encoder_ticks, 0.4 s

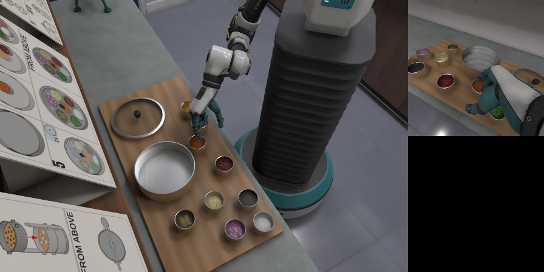R joints -11 20 127 6 -70 61, 420 -287 89, 30 37 -88, 78 -63 0, 44, tips 15 6 125, 15 87 125, 6 44 75, -10 40 66, -21 39 60. Torso joints 369. Base. Camera 1003 -101 886, -56 -20 -80, -31 95 -2
1926,2275,3494,2120,1253,2742,44,15,6,125,15,87,125,6,44,75,-10,40,66,-21,39,60,369,0,0,2048

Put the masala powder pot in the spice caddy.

1957,2242,3462,2043,1229,2797,44,15,6,125,15,87,126,6,44,75,-10,40,66,-21,39,60,369,0,0,2048
